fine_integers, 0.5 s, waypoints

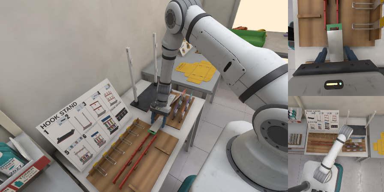R 485 -84 756, -10 40 -91, 98 21 -1, 61. Base. Camera 155 319 1415, 56 -53 -64, -73 -68 -8
48523,-8356,75568,-17496,-21600,-3651,6059,0,0,0

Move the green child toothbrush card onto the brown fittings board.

48542,-8342,75510,-17506,-21601,-3655,5360,16,0,0
